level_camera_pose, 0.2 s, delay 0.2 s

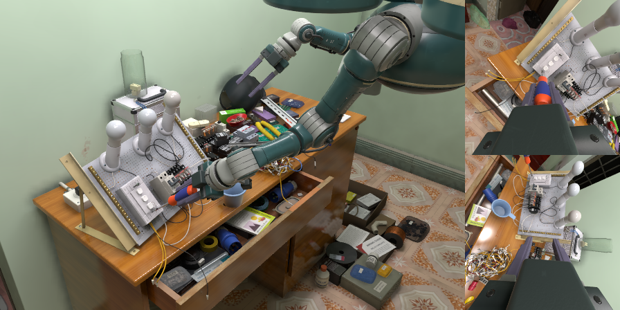R 41 478 1196, -71 69 -15, -69 -63 35, 42. L -125 632 864, -64 66 39, -12 -60 79, 25. Camera 909, 0 51 86, 100 0 0
R510619549429569485431437535042 L469658466436566539488440579025

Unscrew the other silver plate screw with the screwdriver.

L470657465436567539521466592000
